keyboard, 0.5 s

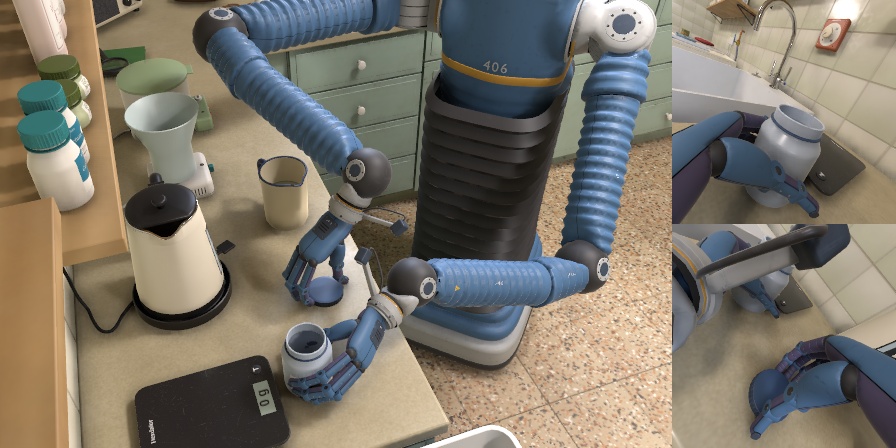R -36 889 803, -2 100 -2, -81 -3 -59, 68, tips 15 -1 143, 23 82 142, 6 82 142, -10 80 137. L -80 868 627, -93 34 -11, -8 10 99, 79, tips 14 3 144, 23 -91 142, 6 -92 143, -11 -95 138. Camera 1724, -1 67 74, 100 2 0

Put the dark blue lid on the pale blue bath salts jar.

R> a2 r54 s7 q2 x15 thumb 0 2 0 index 0 -1 0 middle 0 -1 0 L> x15
